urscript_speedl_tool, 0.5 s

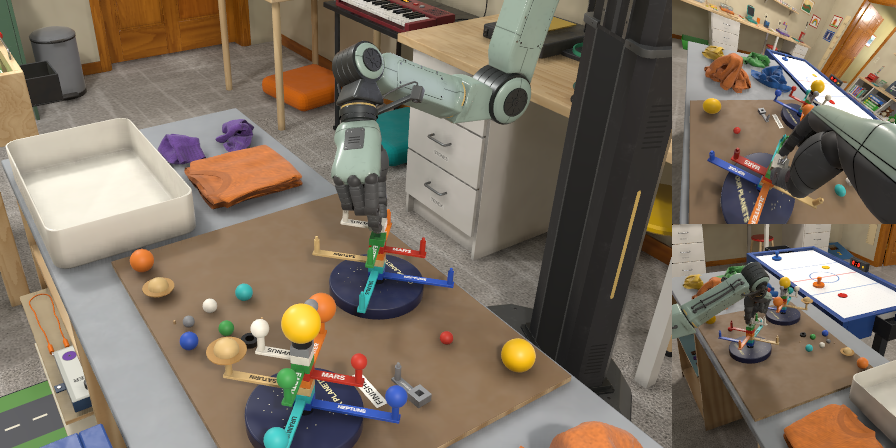R 69 620 1011, 20 98 -8, -26 -2 -96, 9, tips 21 37 148, 22 76 150, 8 54 76, -13 51 68. Base. Camera 1543, 0 53 85, 100 0 0

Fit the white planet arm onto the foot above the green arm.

speedl(in_tool([-0.006, -0.001, 0.026, 0.00, -0.01, 0.00]), a=5)
rq_move(255)
set_thumb([0.000, 0.000, 0.000])
set_index([0.000, 0.000, 0.000])
set_middle([0.000, 0.000, 0.000])
set_ring([0.000, 0.000, 0.000])
set_base([0.000, 0.000, 0.000])
